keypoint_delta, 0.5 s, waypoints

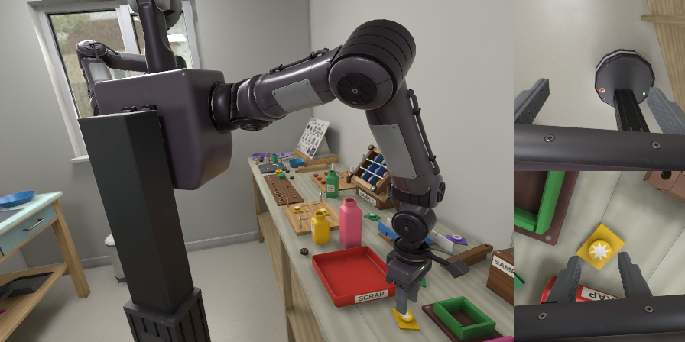R 298 498 479, 0 100 0, -81 0 -59, 42. L -317 146 1151, 0 100 0, 92 0 -38, 110. Base. Camera 552, -3 30 95, 99 10 0

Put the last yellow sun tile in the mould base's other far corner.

R501535499499500500499499500 L501500500 B500500500
